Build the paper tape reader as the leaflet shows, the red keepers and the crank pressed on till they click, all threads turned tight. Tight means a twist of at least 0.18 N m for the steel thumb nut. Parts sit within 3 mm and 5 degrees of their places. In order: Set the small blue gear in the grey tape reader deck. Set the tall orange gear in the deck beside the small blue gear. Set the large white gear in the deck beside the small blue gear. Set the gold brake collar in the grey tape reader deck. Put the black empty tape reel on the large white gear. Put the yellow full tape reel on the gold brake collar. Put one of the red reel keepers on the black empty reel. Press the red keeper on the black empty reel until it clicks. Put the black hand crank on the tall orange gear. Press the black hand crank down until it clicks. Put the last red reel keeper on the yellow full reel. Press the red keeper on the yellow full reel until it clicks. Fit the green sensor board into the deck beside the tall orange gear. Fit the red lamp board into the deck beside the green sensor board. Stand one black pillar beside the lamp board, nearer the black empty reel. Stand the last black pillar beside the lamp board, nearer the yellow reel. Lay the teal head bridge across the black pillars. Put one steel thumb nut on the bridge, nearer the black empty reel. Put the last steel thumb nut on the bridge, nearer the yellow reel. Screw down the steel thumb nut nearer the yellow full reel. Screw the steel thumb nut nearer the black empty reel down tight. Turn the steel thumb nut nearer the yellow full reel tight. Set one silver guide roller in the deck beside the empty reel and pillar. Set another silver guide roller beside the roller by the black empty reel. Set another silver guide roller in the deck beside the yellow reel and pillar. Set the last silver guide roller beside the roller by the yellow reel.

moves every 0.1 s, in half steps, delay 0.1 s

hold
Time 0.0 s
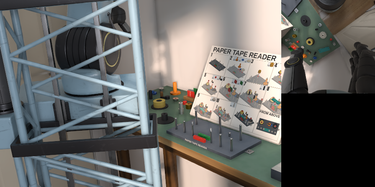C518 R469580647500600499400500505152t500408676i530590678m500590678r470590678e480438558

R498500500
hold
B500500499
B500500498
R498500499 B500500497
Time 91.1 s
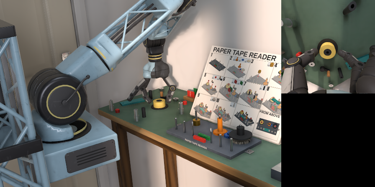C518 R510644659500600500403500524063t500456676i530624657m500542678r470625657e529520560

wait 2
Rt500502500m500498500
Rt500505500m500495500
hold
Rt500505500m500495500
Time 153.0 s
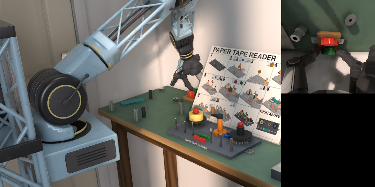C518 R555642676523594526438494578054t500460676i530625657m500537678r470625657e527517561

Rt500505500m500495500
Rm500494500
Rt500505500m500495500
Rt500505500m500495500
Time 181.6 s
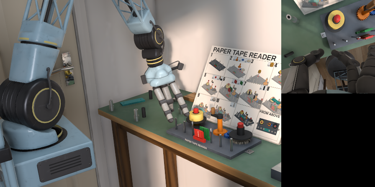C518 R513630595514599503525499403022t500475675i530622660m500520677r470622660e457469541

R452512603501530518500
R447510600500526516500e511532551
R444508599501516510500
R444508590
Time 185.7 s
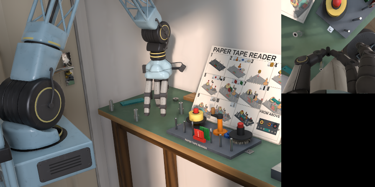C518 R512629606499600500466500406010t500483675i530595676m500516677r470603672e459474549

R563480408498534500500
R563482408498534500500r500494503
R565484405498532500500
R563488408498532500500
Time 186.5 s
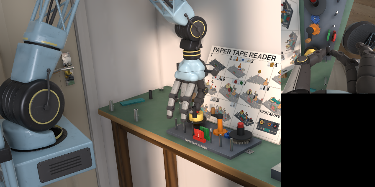C518 R538622568498600498428497431010t500483675i530595676m500516677r470595676e466470535

R543508427
R531514451
R515512478
hold
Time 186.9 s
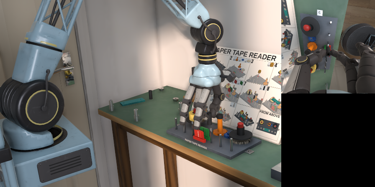C518 R548623553498600498424497435010t500483675i530595676m500516677r470595676e471471532

hold
hold
R499504502499500502500
R497508505e511504501
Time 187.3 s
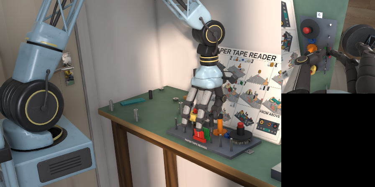C518 R548624552498600498424497435010t500483675i530595676m500516677r470595676e472471532

R497510505
R498508500
R500510498
R500512500
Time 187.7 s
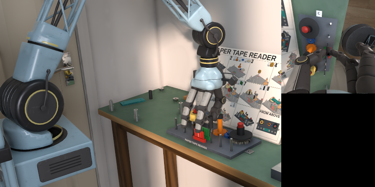C518 R548626553497600497424496435010t500483675i530595676m500516677r470595676e473472532

R500518500
R500528500
R500548500
R500560500
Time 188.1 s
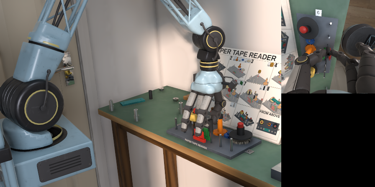C518 R548630552497600497424496435010t500483675i530595676m500516677r470595676e475474534

R498550499
R498530499
R500512498
R500504500
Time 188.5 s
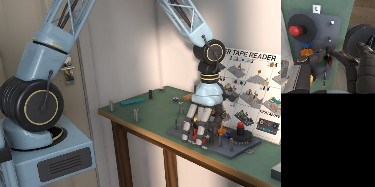C518 R548640552497600497424496435010t500483675i530595676m500516677r470595676e481478537

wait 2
Rt500504499m500493498
Rt500501500m500499500
Rt500499500m500501500
hold
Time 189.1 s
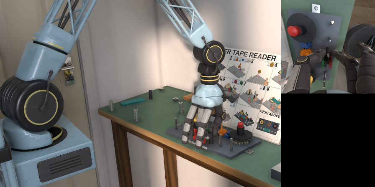C518 R548640553497600497424496435012t500482676i530595676m500517678r470595676e481479537

Rt500499499m500501499
Rt500499500
Rt500494500i500502499m500505500r500502499
Rt500493500i500515492m500505500r500515492
Rt500494500i500517491m500504501r500522487
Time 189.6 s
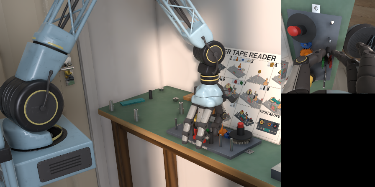C518 R548640553497600497424496435016t500480676i530595676m500519677r470595676e481479537

Ri500516490r500522486
Ri500515490r500514490
Ri500513490r500509492
Ri500510492r500505495
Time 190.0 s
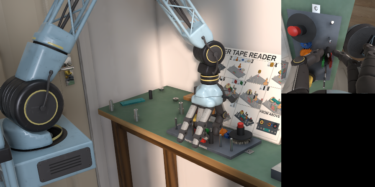C518 R548640553497600497424496435026t500474676i530614665m500523678r470619662e481479537

Rr500504496
Ri500505496
R500490500
R500472500
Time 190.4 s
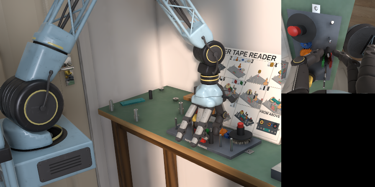C518 R548640553497600497424496435026t500474676i530621661m500523678r470624657e481479537

R506462492i500501498
R517466477
R520480472
R512492483
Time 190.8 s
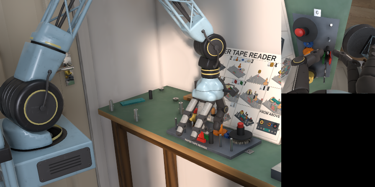C518 R549634551497600497424496435026t500474676i530624657m500523678r470624657e478476535

Ri500500501
R500500502
Ri500500501
Rt500497502m500504501
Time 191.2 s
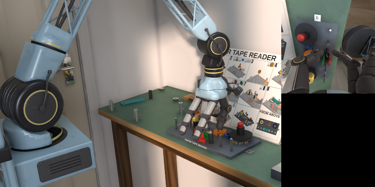C518 R551633549497600497424496435026t500474676i530625657m500523678r470624657e479476533

Rt500481506m500520505
Rt500457506m500543505
Rt500441500i500501499m500554501
Rm500549495
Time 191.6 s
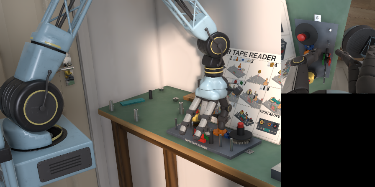C518 R551633549497600497424496435060t500459681i530624658m500542683r470624657e479476533

hold
Rt500484495i500502498
hold
hold
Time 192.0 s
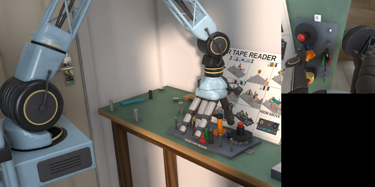C518 R551633549497600497424496435152t500413678i530623659m500589679r470624657e479476533

R490492492t500501499i500502498m500497500
R477484483t500505499m500493500
R462476481t500509499m500490500
R453472487t500510499m500490499
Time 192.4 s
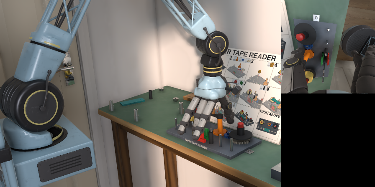C518 R549631547497600497424496435152t500412677i530622659m500587679r470624657e477474532

R448472505t500510499m500490499
R448472521t500508500m500490500e456476488
R452478539t500507500m500490500e462484495
R456484548t500506500m500489500
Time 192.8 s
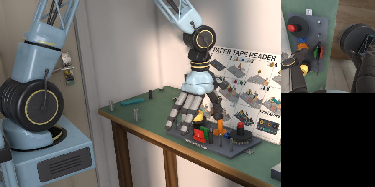C518 R539626547498600497424496435127t500423676i530622659m500573678r470624657e468468529

R462490555t500507500m500488500
R468492560t500507500m500488500
R472494561t500508499m500488500
R474496562t500508499m500489500e478504536
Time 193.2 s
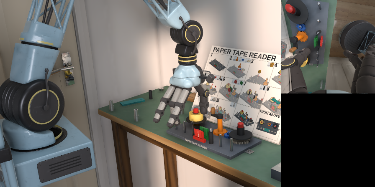C518 R531623558497600497424496435107t500430676i530622659m500560678r470624657e461467531

R476498562t500508500m500489498e473508550
R479500565t500509500m500488493e469512557
R481500565t500509500m500488487e467516558
R481500565t500510500m500489484e467516558
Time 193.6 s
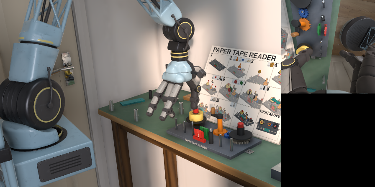C518 R526623571497600497424496435084t500439676i530622659m500546676r470624657e456468540

R481502565500498500500t500509500m500490489e470516553
R483502564500496500500t500510496m500490494e471518551
R483504564500490500500t500511491m500490498e477518541
R484504566502484500500t500511486m500494499e485514531
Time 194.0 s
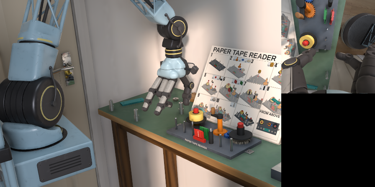C518 R522623584497600496425495434059t500449675i530622659m500532661r470624657e450472551

R486504566502482500500t500511485m500495500
R488504565502484500500t500510489
R486504566502484500500t500509494
R486506566502482500500t500507499
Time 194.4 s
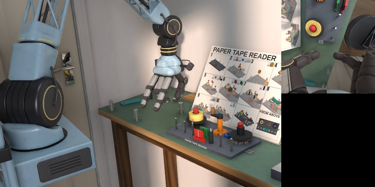C518 R519624598498600497433496426037t500464659i530622659m500524660r470624657e447475557

R486506566502482500500t500506501
R488506567502484500500t500505501
R488506567502484500500t500503500i500502498m500498499r500500501
R488506567502482500500t500504499i500499500m500495498r500496503
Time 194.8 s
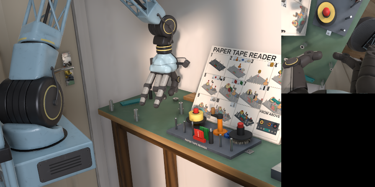C518 R516625612498600497442497418029t500472658i530622659m500524660r470624657e446478563

R488506565502482500500t500502500i500503498m500500501r500501500
R488508567502482500500t500501500i500503497m500498500r500500501
R490508566502484500500m500503501r500503498
R489508565502484500500i500505496
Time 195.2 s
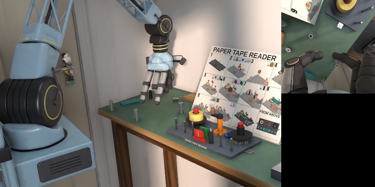C518 R513626625499600497453497412024t500474658i530621661m500522660r470624657e446483569

R488508565502484500500
R488508565502482500500m500501500
R490508566502482500500i500501499
R490508566502482500500
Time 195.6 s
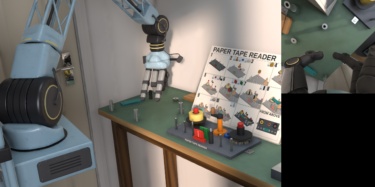C518 R511628639499600498464498407026t500474658i530625657m500524660r470625657e446488575

R490508566502484500500
R490510566502484500500
R490510566502484500500
R488512565502482500500
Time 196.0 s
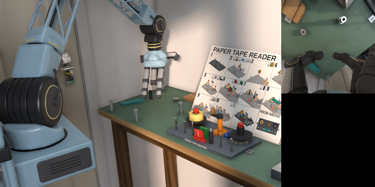C518 R509630652499600498475498403026t500474658i530625657m500524660r470625657e447494581

R489512565502482500500
R489512565502484500500
R490512566502484500500
R488512567502482500500
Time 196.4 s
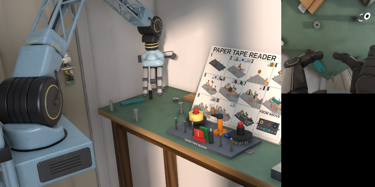C518 R507632666500600499487498401026t500474658i530625657m500524660r470625657e448502588

R488514565502484500500
R487516563502486500500
R486516559
R488514550
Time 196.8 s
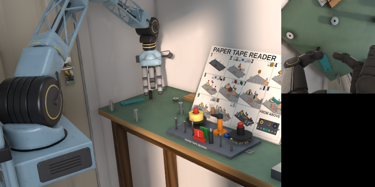C518 R504635679500600499499499400026t500474658i530625657m500524660r470625657e448511594

R491508529
R497502511
hold
hold
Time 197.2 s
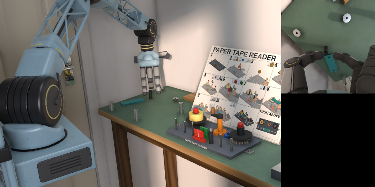C518 R502637686500600499500499400026t500474658i530625657m500524660r470625657e448516598

R498508507
R495514512
R496514509
hold
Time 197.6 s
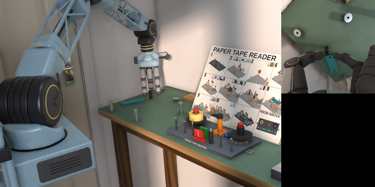C518 R502639687500600499500499400026t500474658i530625657m500524660r470625657e448518598

hold
hold
hold
R496518501
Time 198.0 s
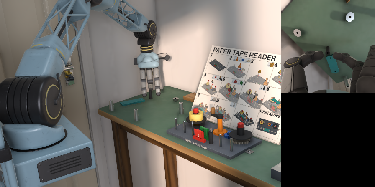C518 R502639688500600499500499400026t500474658i530625657m500524660r470625657e448518599

R492536502502498501500
R492544502
R498532499
R500516498
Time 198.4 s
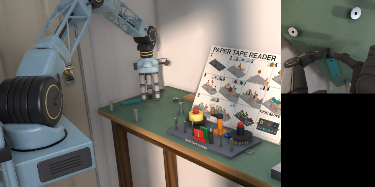C518 R501646688499600500501500400026t500474658i530625657m500524660r470625657e449521600

hold
R500500500
Rt500502500m500498500
Rt500505500m500495500
hold
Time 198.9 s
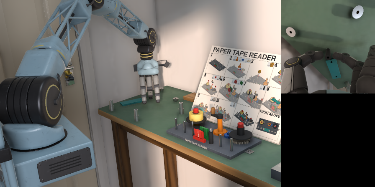C518 R501647688499600501501501400025t500475657i530625657m500523660r470625657e449522600

Rm500495500
Rt500503500m500495500
Rt500503500
Rt500503500m500497500
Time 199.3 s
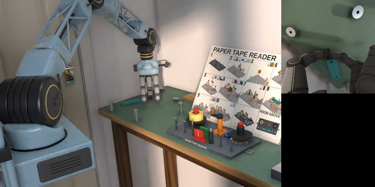C518 R501647688499600501501501400014t500479658i530625657m500517660r470625657e449522600

Rt500499500m500499500
Rt500500499i500498501m500497498r500499501
Rt500502498i500494505m500494497r500495504
Rt500504498i500493506m500492496r500491508
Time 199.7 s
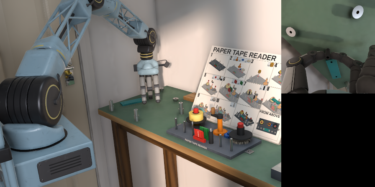C518 R501647688499600501501501400013t500480658i530623658m500516660r470624657e449522600

Ri500492506m500494497
Rt500505498i500492506m500493497r500492506
Ri500492506r500492506
Ri500492505r500492506
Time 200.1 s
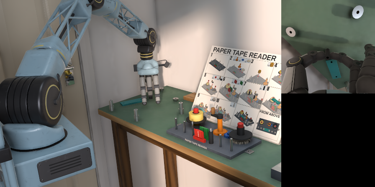C518 R501647688499600501501501400010t500481657i530614665m500514659r470614666e449522600

R501498498i500492505r500492505
R504484484i500492505r500495503
R510470467i500492505r500498501
R519462437500504500500i500492505r500496502e507440463
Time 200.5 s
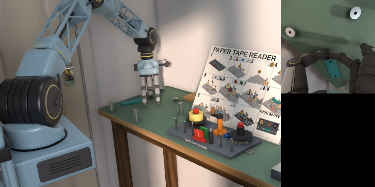C518 R501646686499600500501500400010t500481657i530605671m500514660r470606671e449521600

R527464411500510500500e509428452
R531468395500518500500e506426449
R530472391498522500500i500499500r500496502e502432450
R528476392498524500500
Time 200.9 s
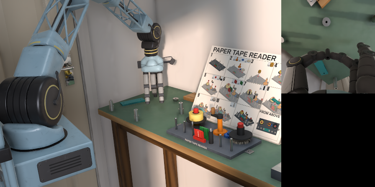C518 R507639669500600501492501400010t500481657i530598676m500514660r470602673e450507591

R530478391498524500500r500496502
R532480389498524500500i500498501r500497501
R532482391498524500500
R530484391498524500500i500497501r500497501
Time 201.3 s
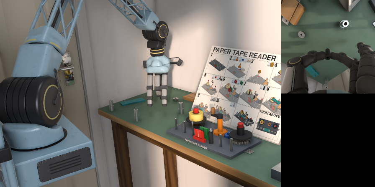C518 R513635646500600501475501403010t500481657i530597676m500514660r470598675e450494580

R530482389498524500500
R532484389498524500500
R532486391498524500500
R530488391498524500500
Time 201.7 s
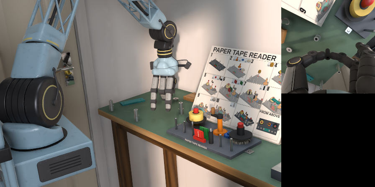C518 R519632624500600501459501409010t500481657i530594676m500514660r470596676e451485570

R530488389498524500500
R530488389498524500500
R530488391498524500500
R532490391498524500500
